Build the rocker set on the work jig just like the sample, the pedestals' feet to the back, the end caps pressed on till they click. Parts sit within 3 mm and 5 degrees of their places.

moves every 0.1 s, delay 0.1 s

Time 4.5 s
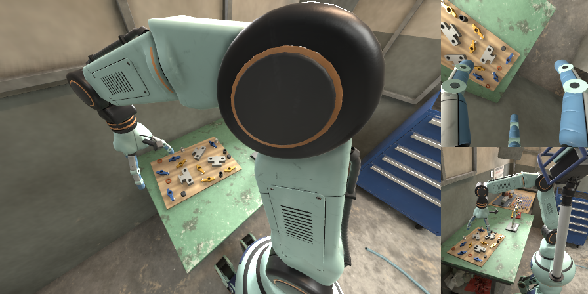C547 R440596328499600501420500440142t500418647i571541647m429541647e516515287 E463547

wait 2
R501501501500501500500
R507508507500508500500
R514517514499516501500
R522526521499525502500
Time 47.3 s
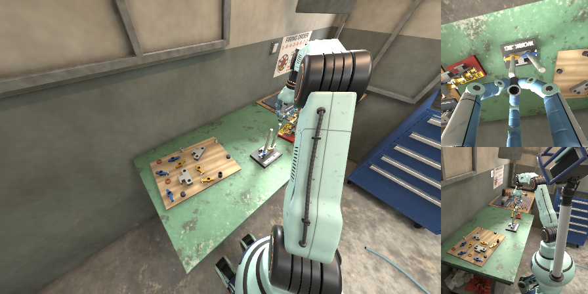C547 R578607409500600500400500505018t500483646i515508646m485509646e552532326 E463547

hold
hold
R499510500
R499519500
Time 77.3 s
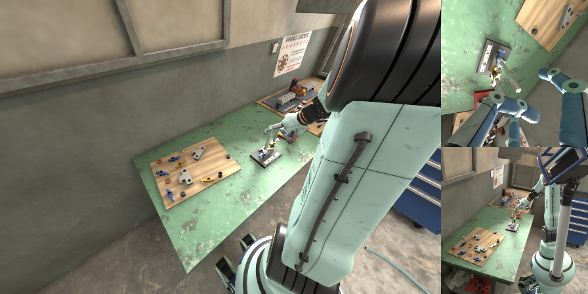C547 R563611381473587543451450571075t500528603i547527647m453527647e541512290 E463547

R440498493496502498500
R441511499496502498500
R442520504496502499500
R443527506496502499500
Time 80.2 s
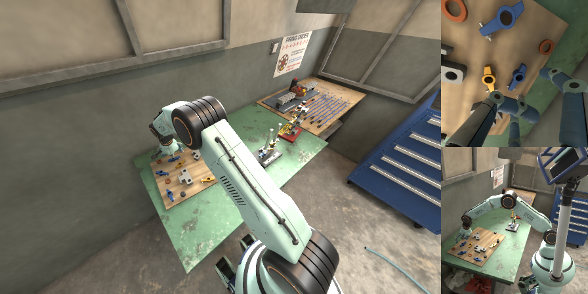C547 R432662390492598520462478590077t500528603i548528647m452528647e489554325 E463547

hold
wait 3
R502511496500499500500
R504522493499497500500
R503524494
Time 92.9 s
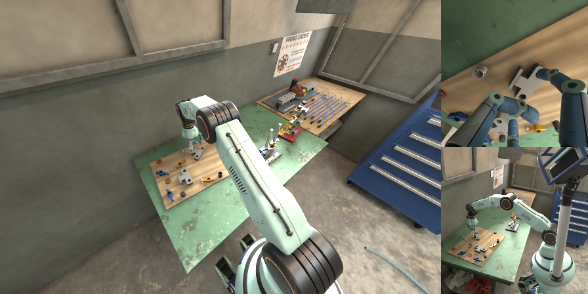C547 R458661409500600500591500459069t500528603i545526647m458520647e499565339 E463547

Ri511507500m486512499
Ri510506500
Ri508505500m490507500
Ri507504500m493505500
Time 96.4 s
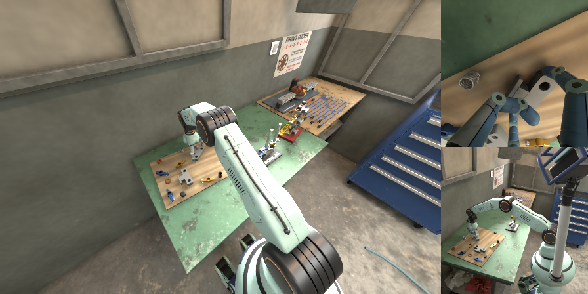C547 R458671408500600500592500462089t500527599i553530647m438532646e498570341 E463547

R502474500
R514466500500502500500
R529463500499504500500
R541464500499505500500
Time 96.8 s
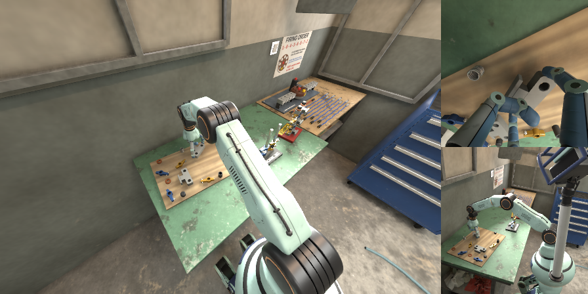C547 R461662408500600501592500460089t500527598i552530647m437532645e500563339 E463547

R548469500500506500500
R551471500500507500500
R552470501499507499500
R551470501499507499500
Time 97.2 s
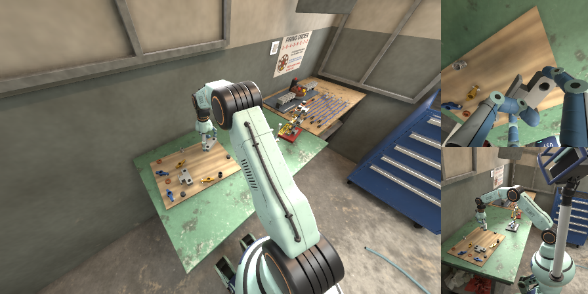C547 R481647409499600501588501452089t500527598i552530647m437532645e511548335 E463547

R551470501499507499500
R550471500499507499500
R551471501500507499500
R552471501500507499500
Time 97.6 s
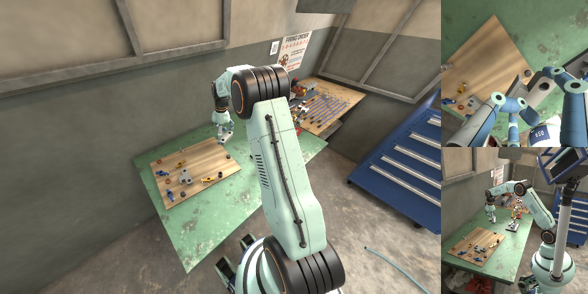C547 R506633409500600500582501442089t500526598i552530647m437532645e525536329 E463547

R551470501499507500500
R551472500499507500500
R552473501500507499500
R553476501500507499500
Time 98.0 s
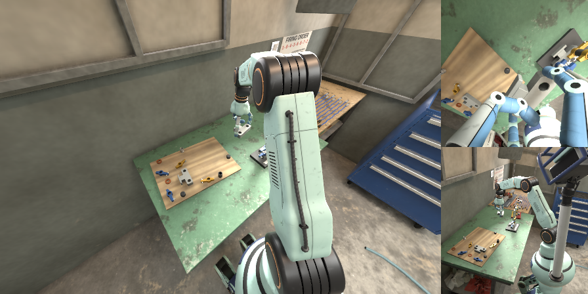C547 R526622409499600500576501435089t500527598i552530647m437532645e532532326 E463547

R554477501499507499500
R555480501499507499500
R554484501500507499500
R547488500500506499500
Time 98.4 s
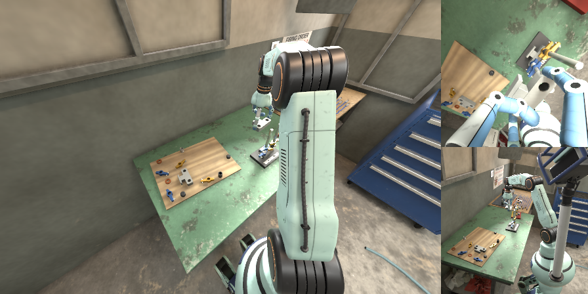C547 R550612410500600500568500427089t500527598i552530647m437532645e541530325 E463547

R535492500500505500500
R518497500
R506499500
hold
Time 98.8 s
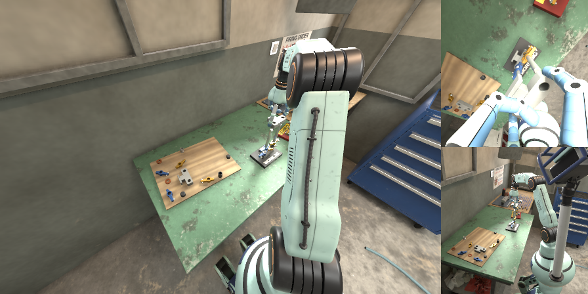C547 R566608410499600501563501422089t500526598i552530647m437532645e547531326 E463547

hold
R501509504499502498500
R503518508499504498500
R502520506
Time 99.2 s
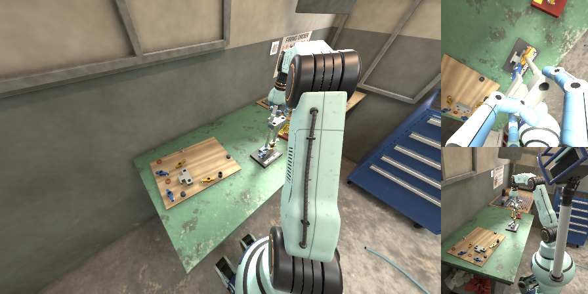C546 R566611411501600500561499421089t500527598i552530647m437532645e547532327 E463547

R500515502499501499500
R499507500
hold
hold
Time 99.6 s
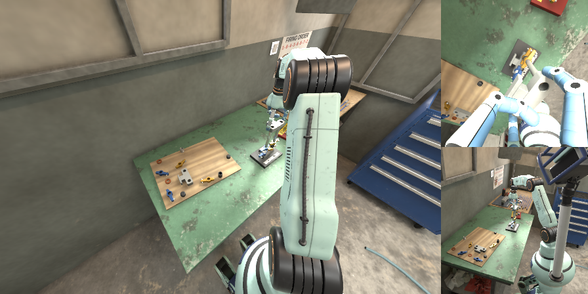C547 R567617412502600499560498420089t500527598i552530647m437532645e548534330 E463547

hold
R500509499
R500519500498500498500
R500529501492500494500
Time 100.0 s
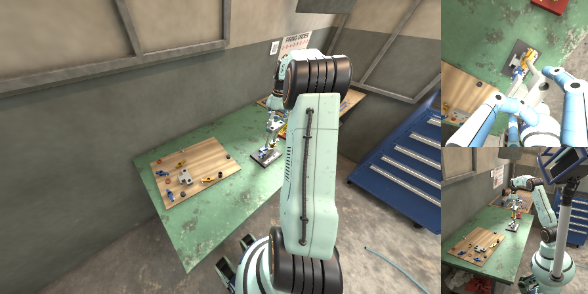C546 R567620412502600498560497420089t500526598i552530647m437532645e548535330 E463547

R499535502488500491500
R499540501490500492500
R500540500494500495500
R500536499
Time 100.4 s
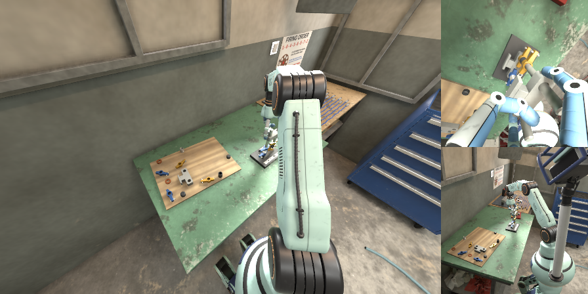C547 R567635412513598485559480422089t500527598i552530647m437533645e546545339 E463547

R501531500
R501523499
R500514499
R500506500
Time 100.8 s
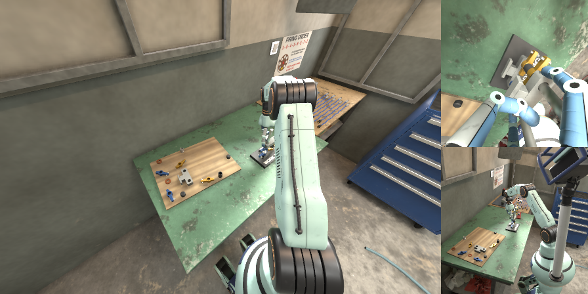C547 R567648412514598483559479422089t500527598i551529647m437532645e546551343 E463547

hold
hold
Rt500501502i508505500m498501501
Ri510506499m501499503
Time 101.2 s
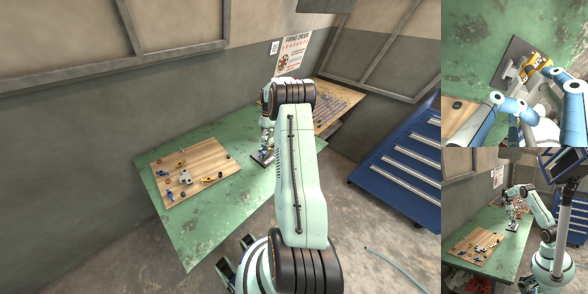C547 R567649412514598484559479422089t500526598i551530647m436532645e546551344 E463547

Rt500500499i512507498m503498504
Ri509505498
Ri502501500m500501502
R500501500t500500499i498498501m495504499
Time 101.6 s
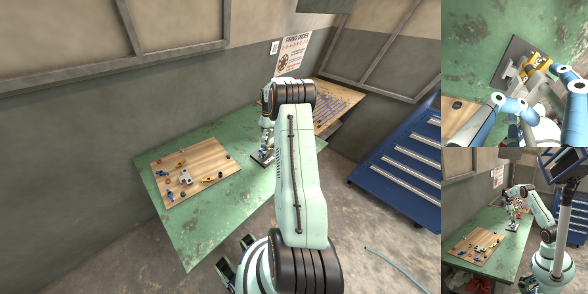C547 R567648412514598483558479422099t500527598i563537646m436532648e546551344 E463547

Rm490508496
Ri497498501m492506496
Rm497504498
Rt500500501i499500500m502501501
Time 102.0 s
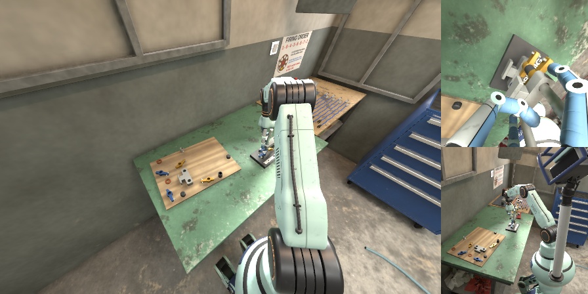C547 R567649412514598483558479422103t500527597i560535647m427539645e546551344 E463547

Rm503501501
Rt500500502
R499498501
R494490508t500501502
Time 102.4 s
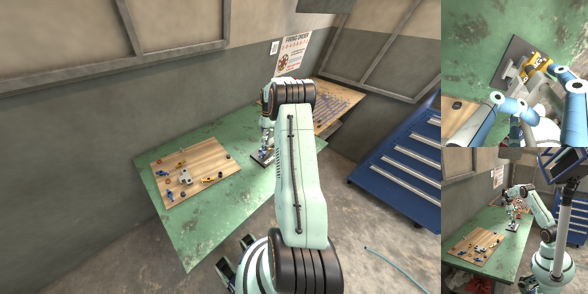C547 R567649412514598483558479422102t500527599i560534647m430540646e546551344 E463547

R487483514500498500500t500501500
R472485511500487500500t500499497
R457492503500474500500t500499498
R448501492500462500500t500499498
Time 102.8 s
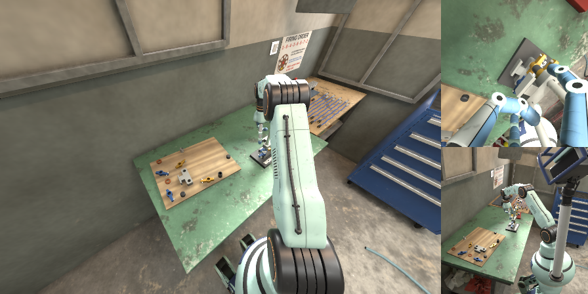C547 R558643416516598486569479431102t500527598i560535647m430540646e543552344 E463547

R444507484500454500500t500499499
R442510480499451501500
R442511479499451501500
R443511480500451501500
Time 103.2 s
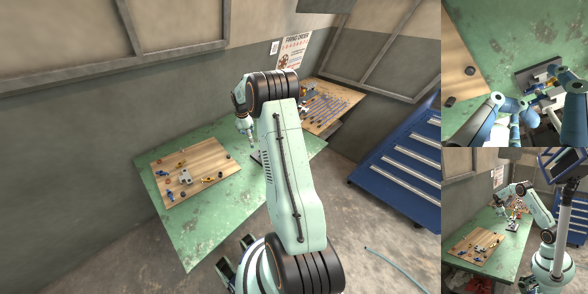C546 R533646410522598498597478491101t500526596i560535647m430540646e530543337 E463547

R443511480500450501500t500501501
R443511480499450501500
R444511480499452501500t500501501
R443511480499451501500t500501502
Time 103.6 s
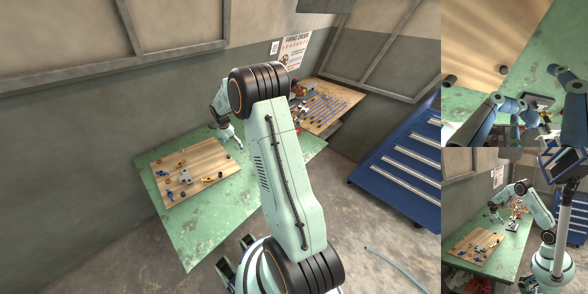C547 R508651402517598513577478560101t500527597i560535647m430540646e519537328 E463547

R444511481499451501500
R444511481499451501500
R443511481499451501500t500499498
R444511482499451501500
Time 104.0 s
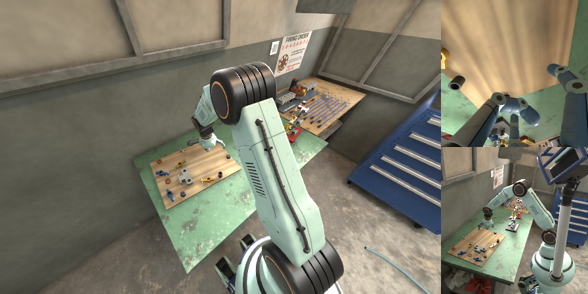C547 R482656393504598520514479597102t500528599i560535647m430540646e511536323 E463547

R444512482499451501500
R445511482499452501500t500499499
R448510483499454501500
R459508488499464502500
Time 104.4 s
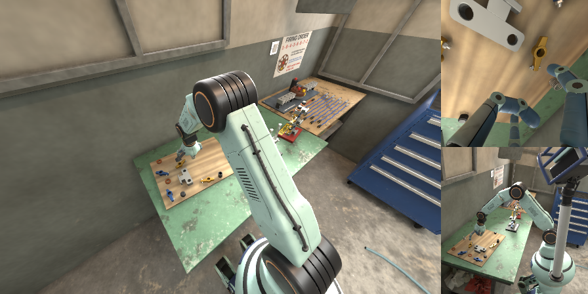C547 R457661384490598517445480581101t500526597i560535647m430540646e503540322 E463547

R472506492499476502500
R486503496500488501500t500501501
hold
Rt500501501
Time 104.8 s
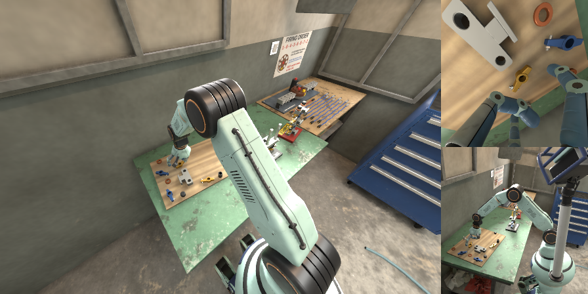C547 R447663381485598513423480560101t500526597i560535647m430540646e498544323 E463547

Rt500501502
Ri494496500m503498500
Ri493496500m507496502
Rt500499498i493496500m508496502
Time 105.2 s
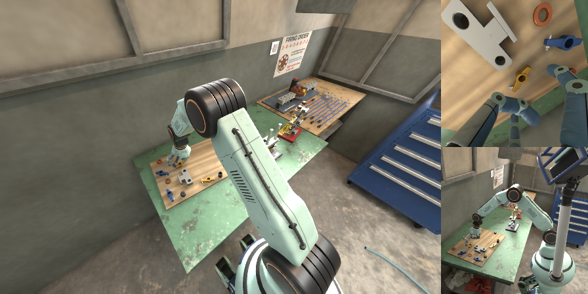C547 R447663381484598513423480561099t500527599i557533647m432539646e498543323 E463547

Ri494496500m508496502
Ri495497500m506497501
Rt500499499m505497500
Rm504497500
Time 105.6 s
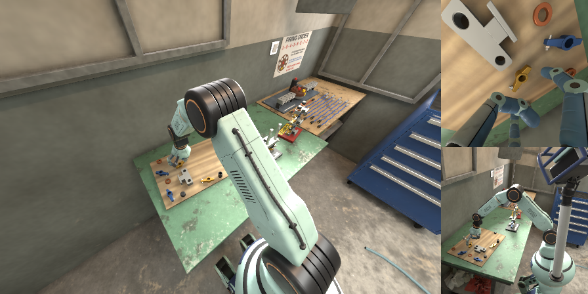C547 R447663381484598513423480561085t500526597i549528647m441534648e498543323 E463547

Rm504498500
Rm504498499
Rt500501501m504498500
Rm504498499
Rt500501501m504497499
Rt500501502m504498499
R500502500500499500500m503498499
R501511499499498500500t500501502
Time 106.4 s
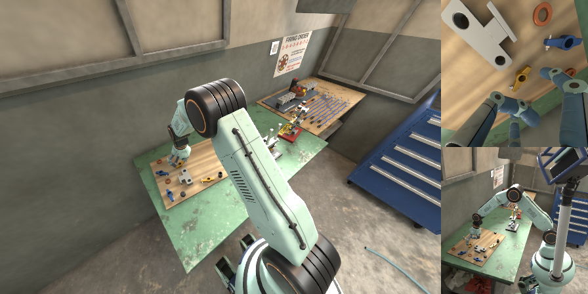C547 R447663381484598513423480561078t500527598i549528647m450529647e498543323 E463547

R501519498499497501500t500501503
R501522499500497501500
R500519500t500500502
R500511499
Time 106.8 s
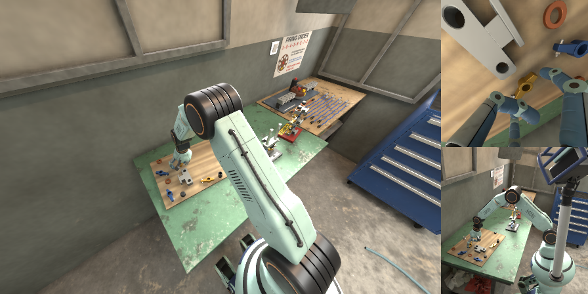C547 R447672381483598512421480558078t500528602i549528647m452528647e496548326 E463547

R500503500t500500501
hold
hold
Ri492495500m509495500
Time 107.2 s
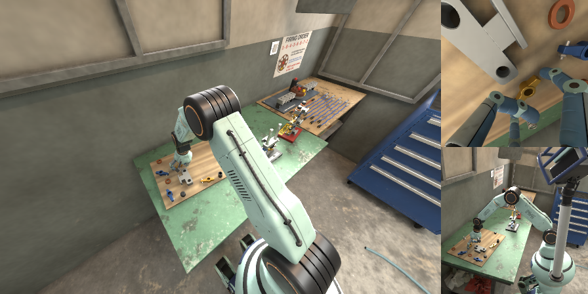C547 R447672381483598512421479558078t500528603i549528647m452528647e496549326 E463547

Ri487492500m512493500
Ri487493500m512493500
Ri488493499m511494500
Ri486494498m513495499
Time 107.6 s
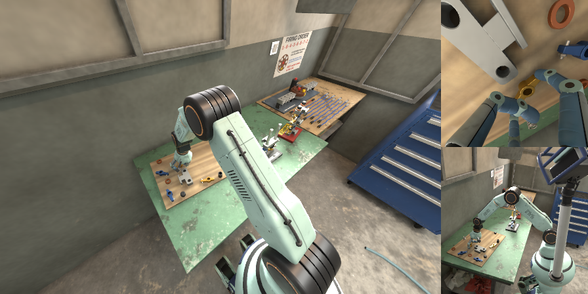C547 R447672381483598512421479558066t500529603i542522647m458522647e496549326 E463547

Ri486495498
Ri487497498
Rm512497499
hold
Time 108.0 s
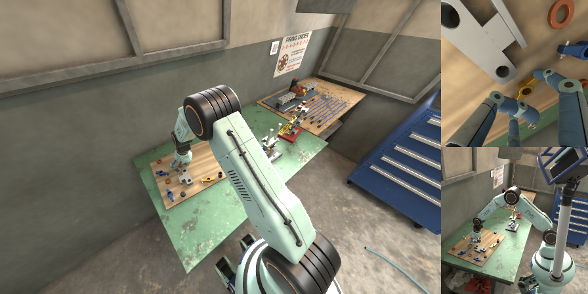C547 R447672381483598512421479558065t500529603i542521647m458521647e496549326 E463547

hold
hold
R500487500
R503474500
R516467503500501500500
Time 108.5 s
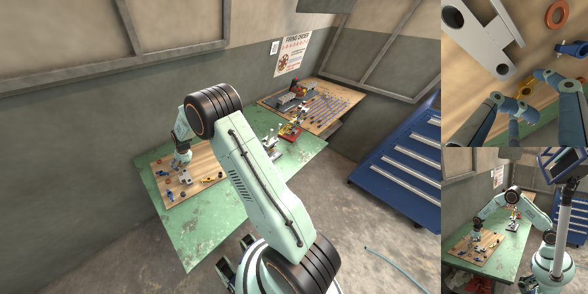C547 R447669381483598512421479558065t500529603i541521647m458521647e497547325 E463547

R531465506500502500500
R543468508500503500500
R551472509500503500500
R552474510500503500500
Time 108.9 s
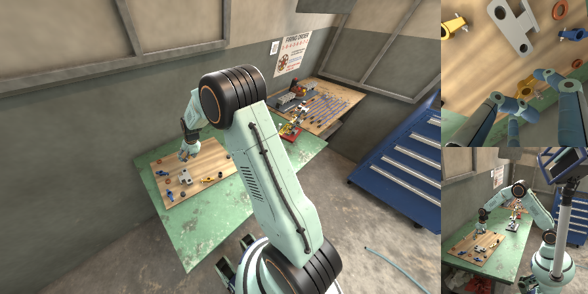C547 R462654383483598513423479560065t500528603i541521647m458520647e506536321 E463547

R553473511500504499500
R553473510499504499500
R553474510499503499500
R554474511500503499500
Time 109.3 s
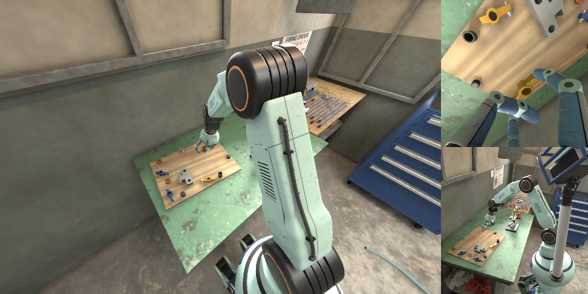C547 R486643388484598513426479564065t500529603i541521647m458520647e518528316 E463547

R554475510500504500500
R555476510500504500500
R555478511500504499500
R554479512500504499500
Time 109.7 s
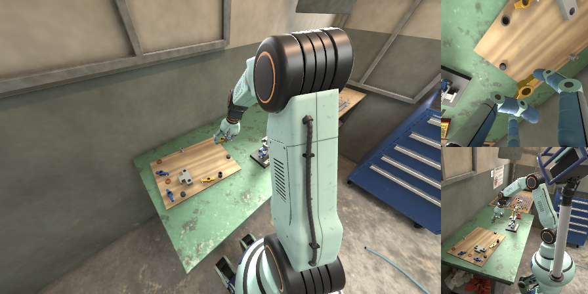C547 R510632392484598514430479568065t500529603i541521647m458520647e528522312 E463547

R555480511500504499500
R556481511500504499500
R556482511500504499500
R557484511500503499500
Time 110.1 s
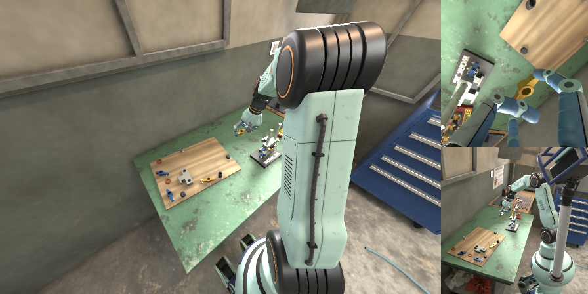C547 R535623397486598515434479572065t500529603i541521647m458520647e536521311 E463547

R557485512500503500500
R557485512500504500500
R558485511500504499500
R556485510500504499500
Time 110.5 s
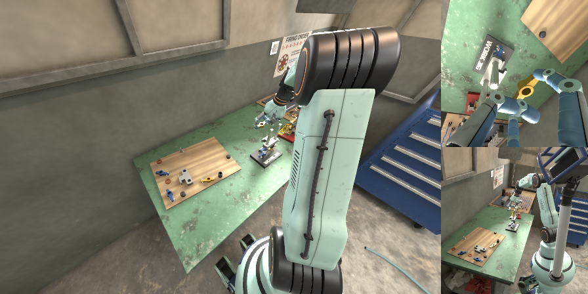C547 R560616402486598516438479576065t500529603i541521647m458520647e544522314 E463547

R551486510500504499500
R540489508
R528493505500502500500
R514496503
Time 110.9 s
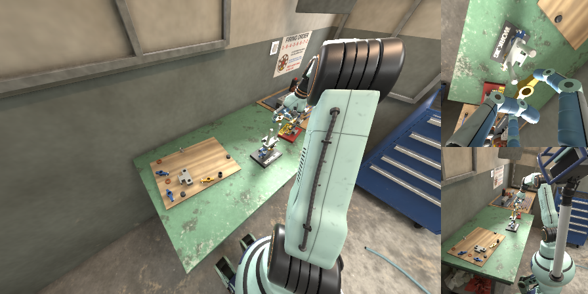C547 R581611406487598516441480578065t500528603i541521647m458520647e553526319 E463547

R504498501
R500499500501500499500
hold
hold
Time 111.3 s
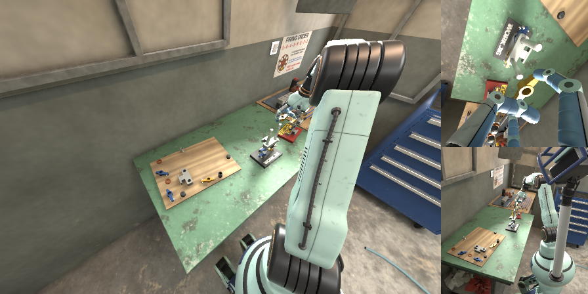C547 R583610406488598517442479579065t500529603i541521647m458520647e555527320 E463547

R500509499
R500518498
R500518498
R499513499
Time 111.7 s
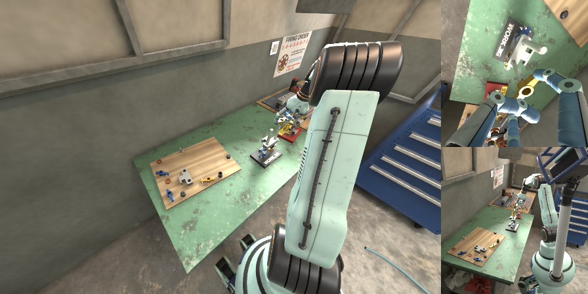C547 R583615406488598517442479579065t500528603i541521647m458520647e555527320 E463547

R499507499
R500502500
hold
hold
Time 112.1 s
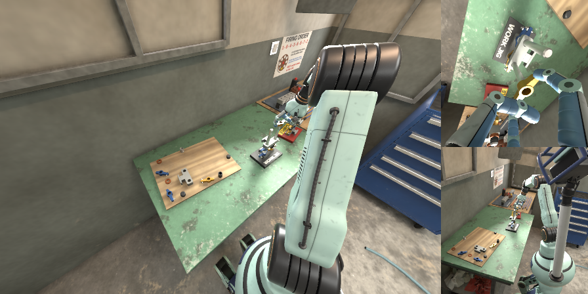C547 R583618406488598517442479579065t500529603i541520647m458520647e555528321 E463547

R500509499505500503500
R500517499510500507500
R501520498516500512500
R501521498520500514500
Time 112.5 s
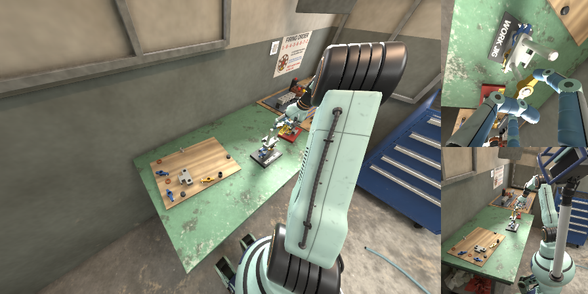C547 R582623406481594526444467576065t500529603i541520647m458520647e556527320 E463547

R502528499516501511500
R501536499509501506500
R501536500504500503500
R500532500t500499505
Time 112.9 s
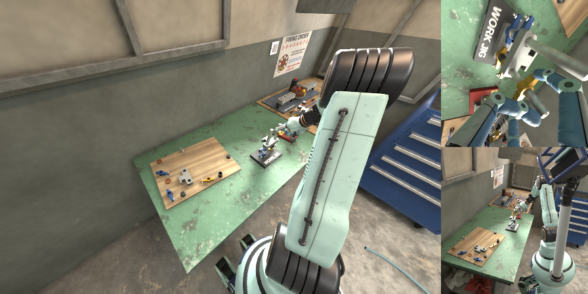C547 R583638406468584544451446568065t500529601i541520647m458520647e563531323 E463547

R500523500t500499503
R499514500t500498501
R499507500t500498500
R500502500t500498499
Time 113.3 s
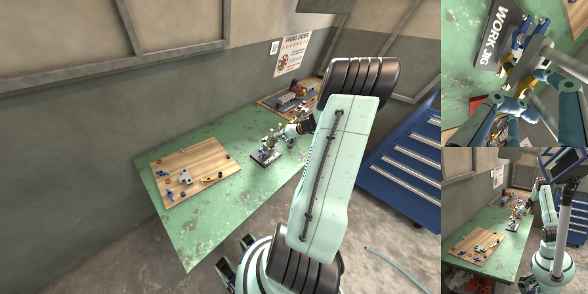C547 R583645406468584544451445567064t500528603i541520647m458520647e565534326 E463547

Rt500501500
hold
Ri508504500m492504500
Ri513507500m487507500
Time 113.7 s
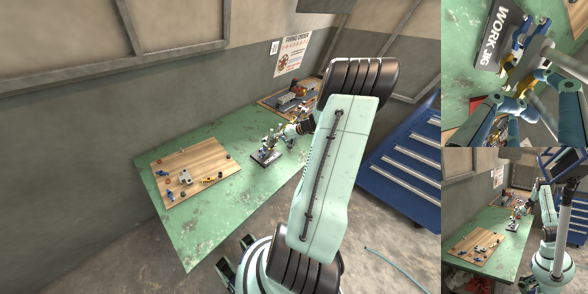C547 R583645406468584544451445568064t500528603i541520647m458520647e565534326 E463547

Rt500501499i513508499m487508499
Rt500500497i508505499m492505499
Ri499500500m501500500
Rt500500499i494496500m505497500
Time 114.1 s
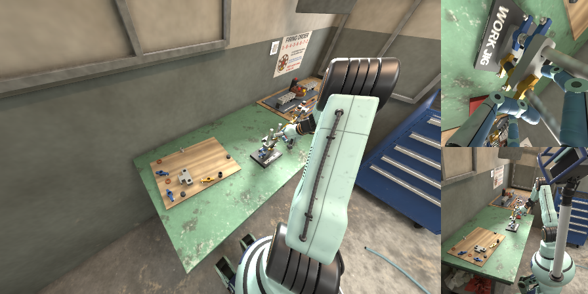C547 R583645406468584544451445568083t500528601i553527646m446527647e565534326 E463547

Rt500500502i491494501
Rt500499500i495498500m504499500
Ri499502500m503501500
Rm502502500
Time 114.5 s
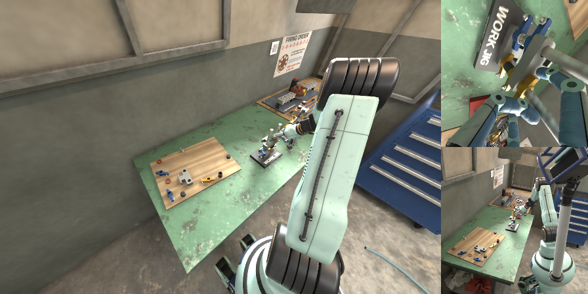C547 R583645406468584544451445568073t500528600i546524647m451525647e565534326 E463547

Ri501503500
Rt500501501
hold
R501499499t500501502
R505491493
R509482484500501500500
R504475472499503500500t500500501
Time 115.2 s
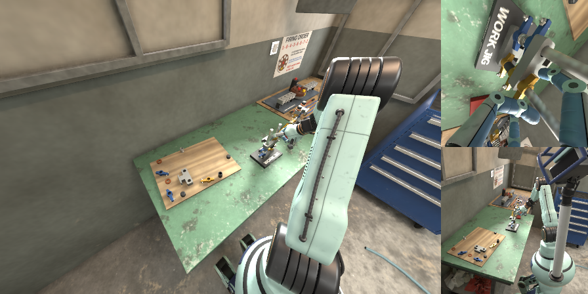C547 R584642403468584544451445568075t500528602i547527647m453527647e565531322 E463547

R495472463499506499500
R483472458498509499500
R472473455497511499500
R465477456496512498500
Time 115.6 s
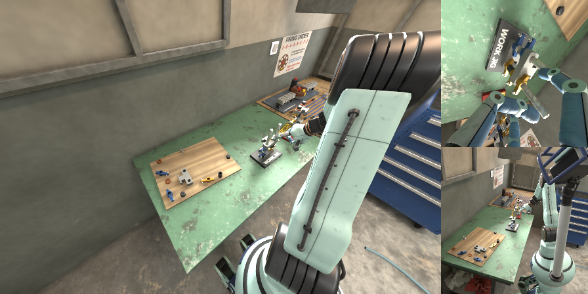C547 R582632390473584546457446572075t500528603i547527647m453527647e557521310 E463547

R461480457496513498500
R456486460496514499500
R452492463495515500500
R447499469495515500500
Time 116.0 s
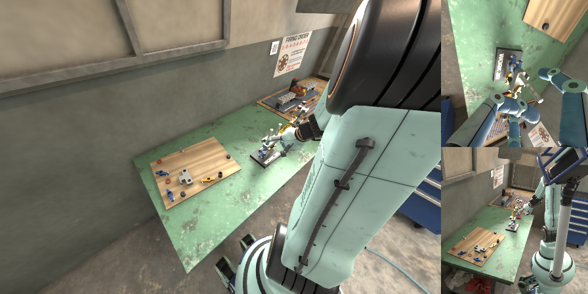C547 R563623369486587547474451583075t500529603i547527647m453527647e536510281 E463547

R448505475496515499500
R457508483497512500500
R467508490497509500500
R472509493497508500500
